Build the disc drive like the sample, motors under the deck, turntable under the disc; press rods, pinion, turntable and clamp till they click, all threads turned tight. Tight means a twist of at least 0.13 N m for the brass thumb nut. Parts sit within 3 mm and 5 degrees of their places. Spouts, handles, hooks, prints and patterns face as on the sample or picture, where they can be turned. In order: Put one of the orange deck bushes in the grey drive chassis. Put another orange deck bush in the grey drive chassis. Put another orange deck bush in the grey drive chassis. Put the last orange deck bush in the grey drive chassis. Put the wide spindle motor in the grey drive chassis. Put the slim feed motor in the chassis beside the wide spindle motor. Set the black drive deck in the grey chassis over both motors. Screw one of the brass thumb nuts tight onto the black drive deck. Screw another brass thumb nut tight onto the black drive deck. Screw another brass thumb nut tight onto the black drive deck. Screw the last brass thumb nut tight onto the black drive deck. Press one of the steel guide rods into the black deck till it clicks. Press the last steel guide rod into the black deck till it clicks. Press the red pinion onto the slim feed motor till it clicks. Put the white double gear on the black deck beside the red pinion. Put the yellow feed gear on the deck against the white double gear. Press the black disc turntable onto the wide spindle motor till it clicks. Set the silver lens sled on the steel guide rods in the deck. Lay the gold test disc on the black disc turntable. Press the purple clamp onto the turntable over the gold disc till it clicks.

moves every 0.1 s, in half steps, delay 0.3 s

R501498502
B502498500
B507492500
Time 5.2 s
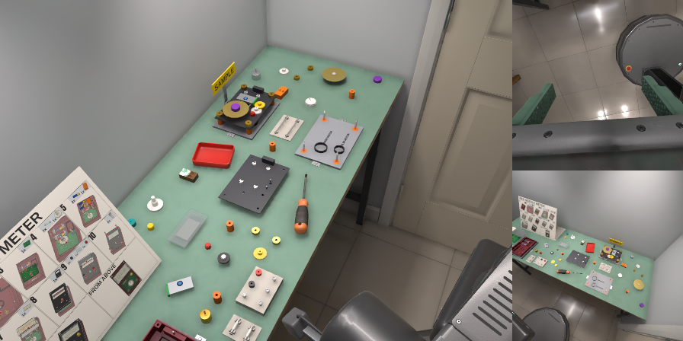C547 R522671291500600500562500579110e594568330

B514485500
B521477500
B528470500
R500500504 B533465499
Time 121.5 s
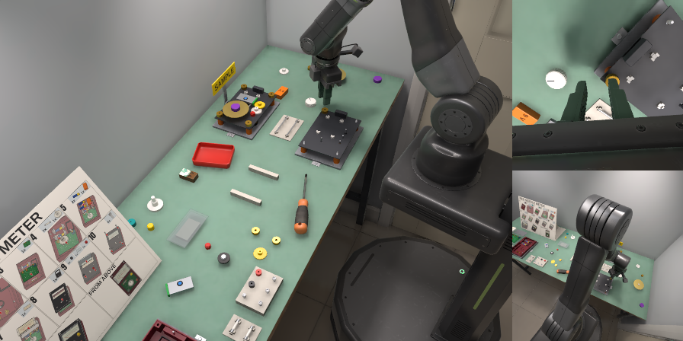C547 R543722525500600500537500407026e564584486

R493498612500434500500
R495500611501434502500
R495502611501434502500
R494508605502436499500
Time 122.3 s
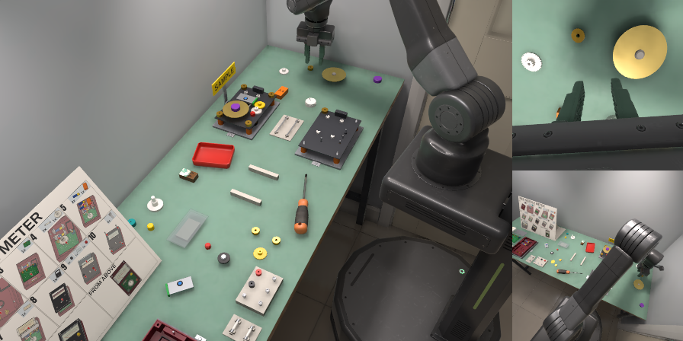C547 R540723574500600499598500478033e563603512

R500520509502488499500
R500508500
R500502496
hold
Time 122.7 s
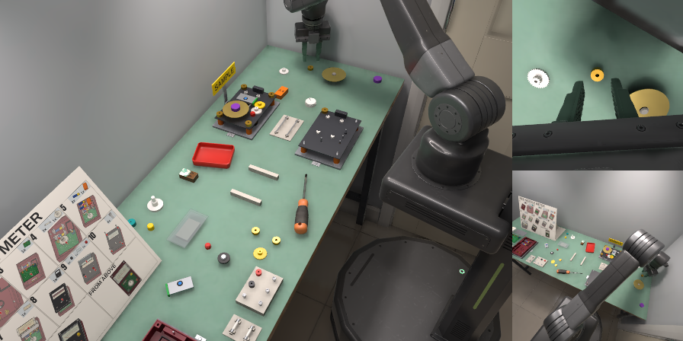C547 R539730584500600499600500506033e562611518

hold
hold
hold
hold
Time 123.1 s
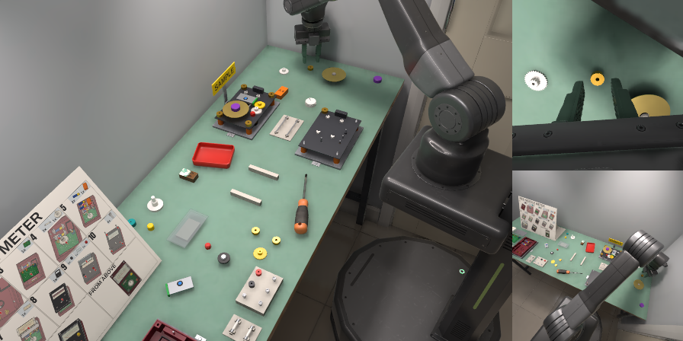C547 R539731584500600500600500507033e562611518

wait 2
R501506497
R501518497
R501528497
R499528498
R499522498
R501514497
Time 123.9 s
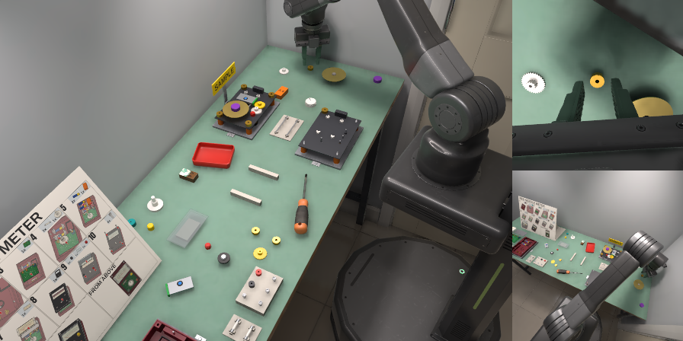C547 R539735584500600500600500507033e561613519

hold
R501500497
R499498498500500500467
hold
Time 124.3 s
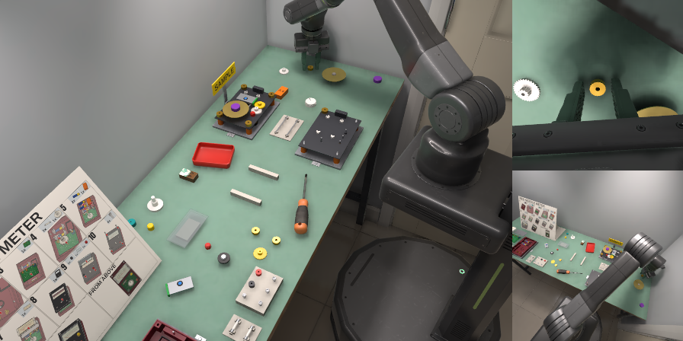C547 R539739584500600500600500507033e560615521

hold
hold
hold
hold
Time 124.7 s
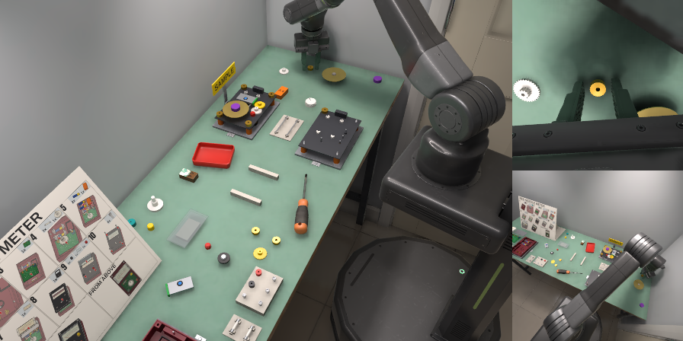C547 R539739584500600500600500507018e560615521

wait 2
R501486497
R501470497500498500500
R503452492500490500500
R504440485500482500500
R508440474500468500500
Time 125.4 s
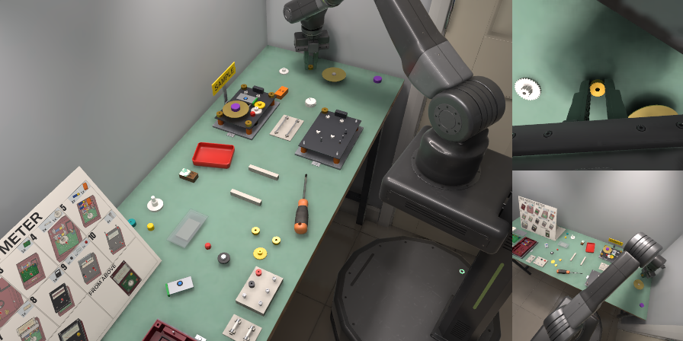C547 R539736584500600500600500508017e561613520

R512446464500452500500
R515456453500436500500
R518466445500426500500
R518478441500418500500
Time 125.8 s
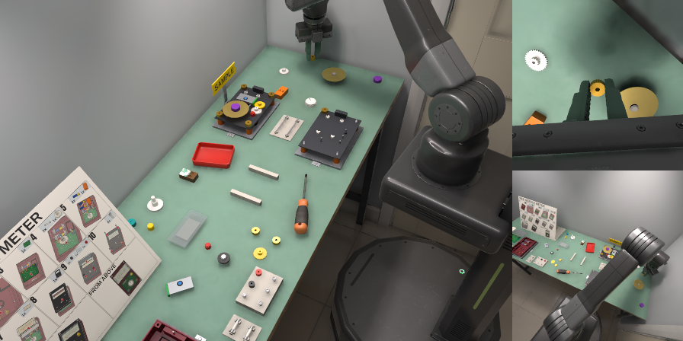C547 R541724579500600500595500532017e564603513

R519486438500412500500
R520492435500408500500
R520494435499408498500
R521496437499410498500
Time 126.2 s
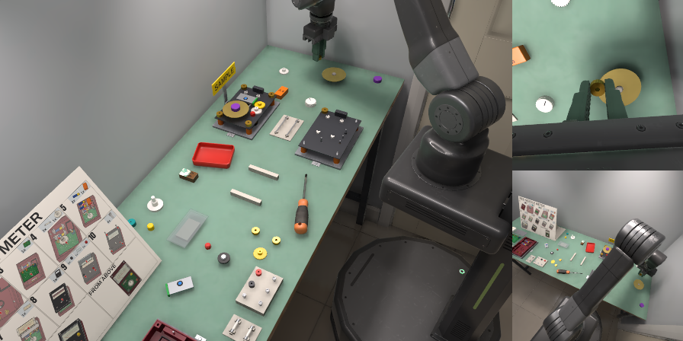C547 R545718567500600500559500581017e567594505

R519498438500410500500
R521500437500410500500
R520498435500410500500
R520498435500408500500
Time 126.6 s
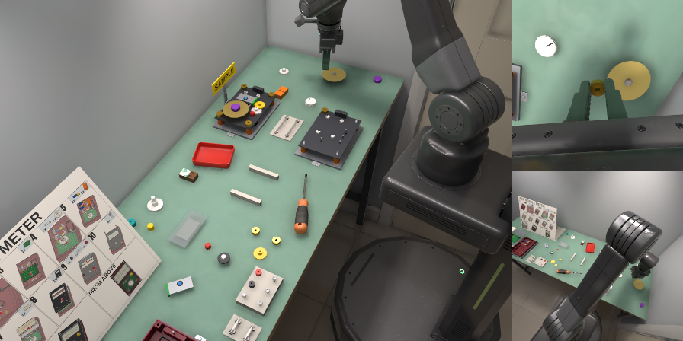C547 R549718553500600500494500600017e570588498

R521498437500408500500
R521498437500410500500
R521498437500410500500
R521500437500410500500
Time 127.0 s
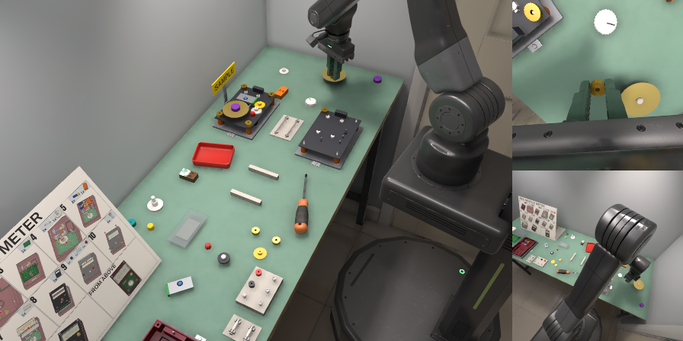C547 R554718539500600500431500573017e572582490

R521498437497410499500
R520498435497410499500
R520500435500414500500
R521502437501424502500
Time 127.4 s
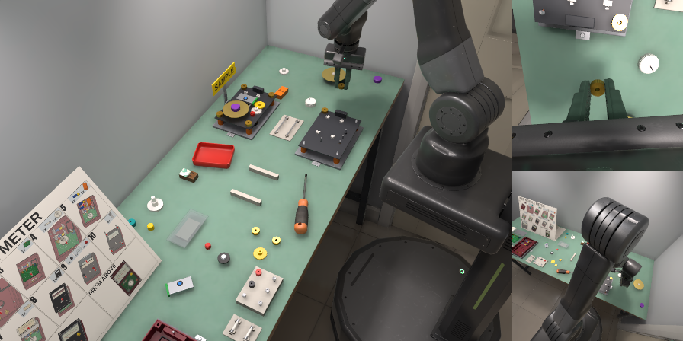C547 R558718525500600500401500513017e574578483

R522502439500438500500
R520504440500452500500
R518508445500466500500
R514510460498482501500
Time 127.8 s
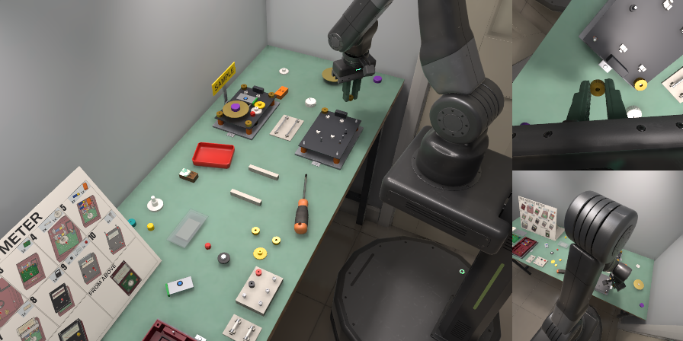C547 R562718512500600500410500457017e575575477

R507510477498492501500
R504506489
R501502497
hold
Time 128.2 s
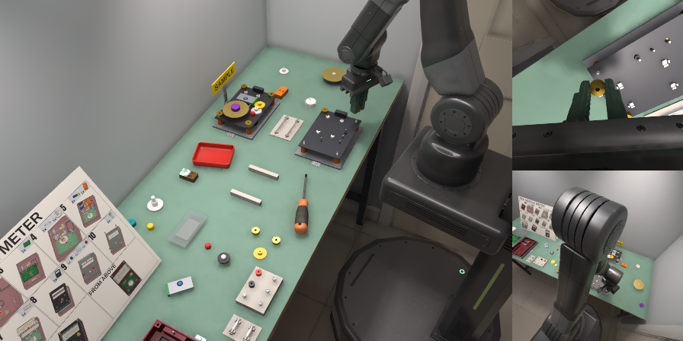C547 R565720503500600500419500442017e574574474

hold
hold
hold
R502500499
R502502499
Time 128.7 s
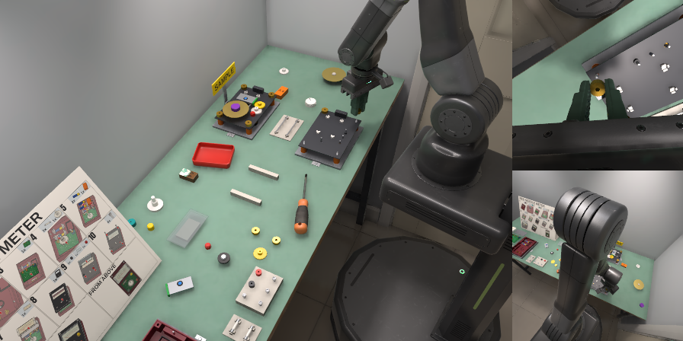C547 R565721503500600500419500442017e574575474

hold
R500500500
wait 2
R502508499
R502518499
R502524499
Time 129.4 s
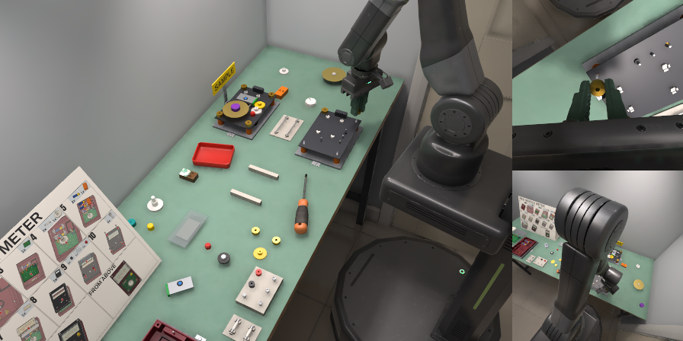C547 R565721503500600500419500442017e573575474

R502524499
R501518497
R499510498
R500508500
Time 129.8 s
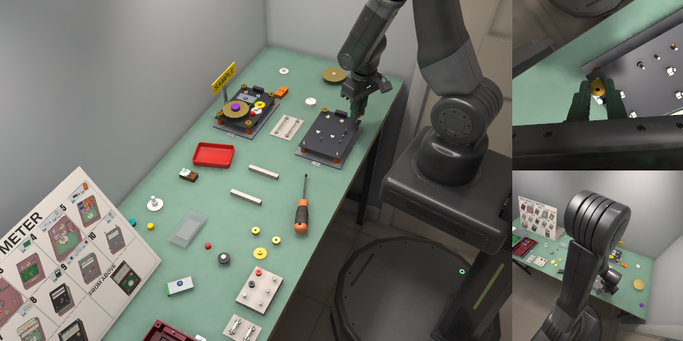C547 R565726503500600499419500442017e569578479

R500510500
hold
hold
R502502499500546500500
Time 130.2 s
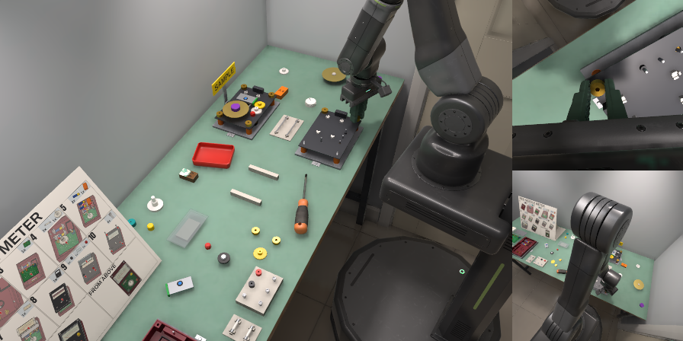C547 R565728503500600500419500442017e567580480

R502502499500592500500
R502502499500608500500
R502502499500610500500
R502502499500612500500
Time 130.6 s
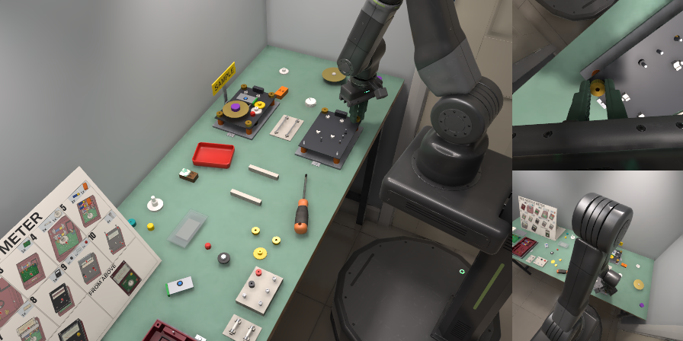C547 R565728503500600500404500472017e567580481

R502502499499612498500
R502502499499612498500
R501502497500612500500
R501502497500610500500
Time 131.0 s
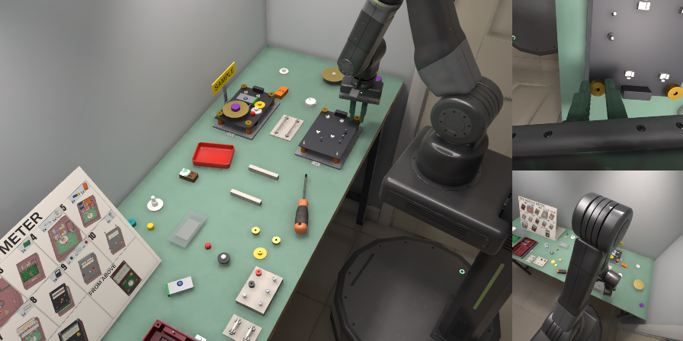C547 R565728503500600500414500552017e567580481

R501502497500610500500
R502502499500612500500
R502502499500612500500
R501502497500612500500
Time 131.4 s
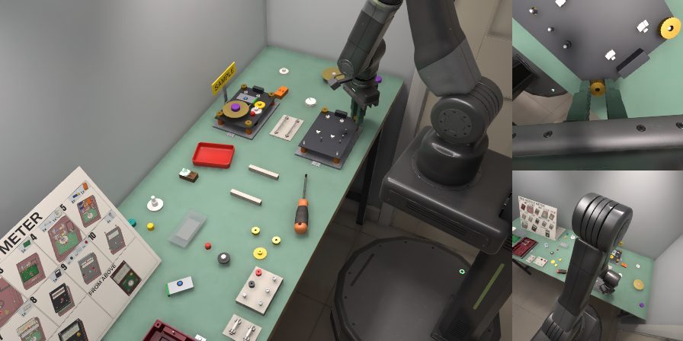C547 R565728503500600500480500598017e566580480

R501502497500612500500
R501502497500610500500
R501502497500610500500
R501500497500612500500
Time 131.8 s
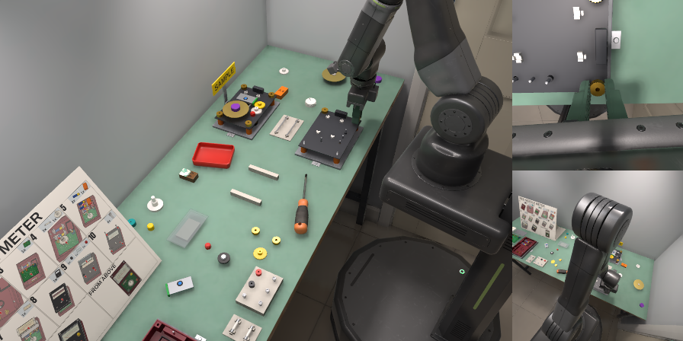C547 R565728503500600500560500580017e566580480

R501500497500612500500
R501500497500612500500
R501500497500610500500
R501500497500610500500
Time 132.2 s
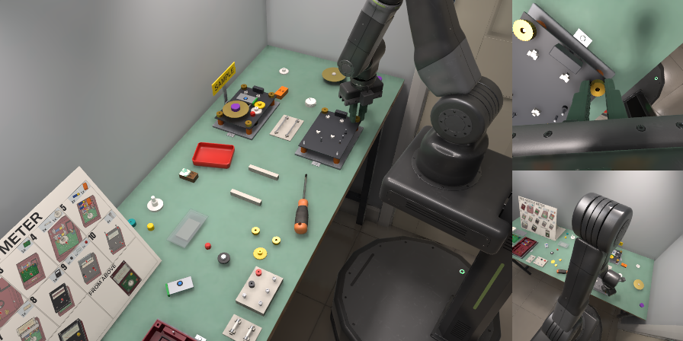C547 R565728503500600500600500509017e566580480

R501500497500610500500
R501500497500610500500
R501500497500610500500
R501500497500610500500
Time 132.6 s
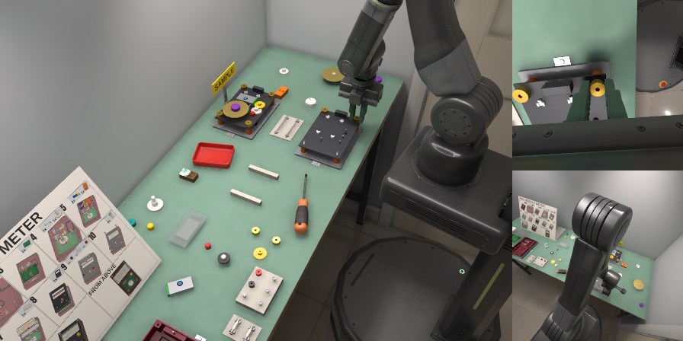C547 R565729503500600500574500432017e566580480

R501500497500610500500
R501500497500610500500
R501500497500602500500
R501500497500562500500
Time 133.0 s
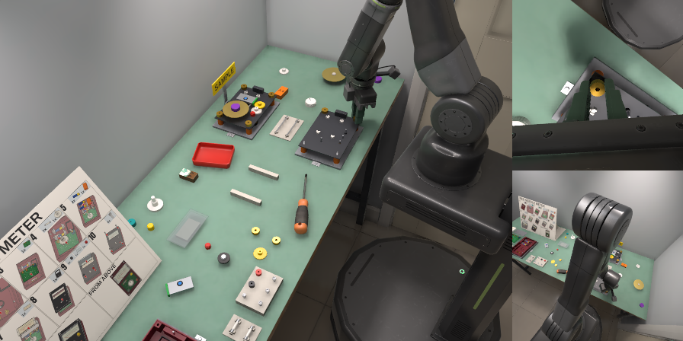C547 R565729503500600500499500400017e566580480

R501500497500522500500
hold
hold
R501500497498494501510
